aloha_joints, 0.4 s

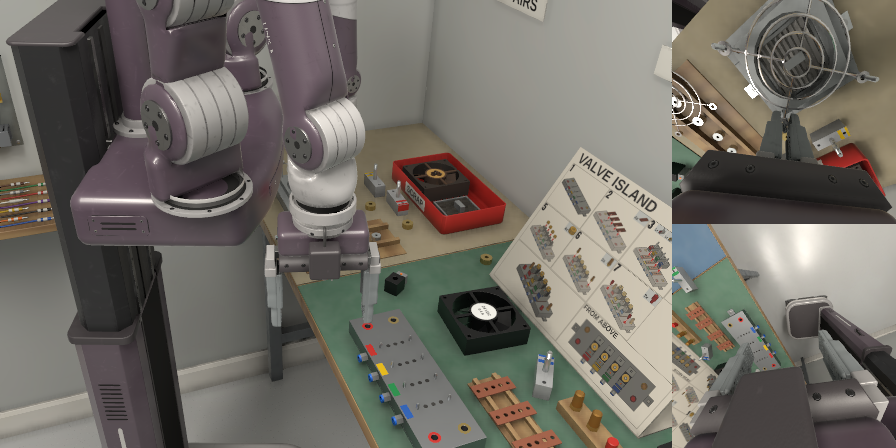R joints 45 1 21 138 0 19 41, 217 -343 300, 0 0 -100, -100 -6 0, 94. L joints 44 22 73 81 -2 4 -67, 253 376 84, 0 0 -100, 43 90 0, 12. Torso joints 912. Base. Camera 216 -926 799, 2 84 -55, 100 -1 2
[0.768, 0.379, 1.276, 1.417, -0.038, 0.065, -1.171, 0.13, 0.782, 0.025, 0.372, 2.408, 0.008, 0.332, 0.716, 1.00, 0.912, 0.000, 0.000, 0.000]

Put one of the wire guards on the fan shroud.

[0.769, 0.452, 1.405, 1.210, -0.040, 0.067, -1.170, 0.00, 0.782, 0.060, 0.319, 2.439, 0.008, 0.319, 0.716, 1.00, 0.912, 0.000, 0.000, 0.000]
